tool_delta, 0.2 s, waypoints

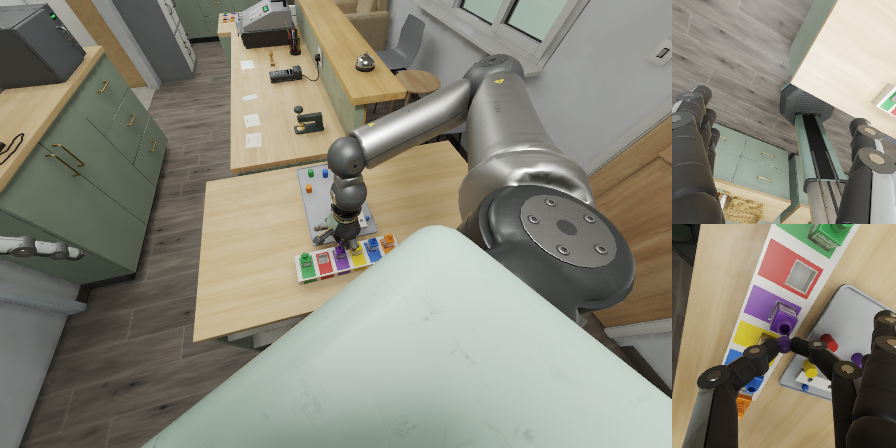R 18 592 319, -4 100 3, -71 -5 71, 8, tips 0 -13 144, 23 87 141, 0 12 146, -23 86 142. L -481 325 109, 0 100 0, 79 0 62, 126, tips 0 76 145, 23 -74 147, 0 -74 147, -23 -74 147. Base. Head -38 57. Camera 1578, 0 84 54, 100 0 0

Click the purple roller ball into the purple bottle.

R500499504501499501492t500530482m500455466r500496502 L501500500 B500500500
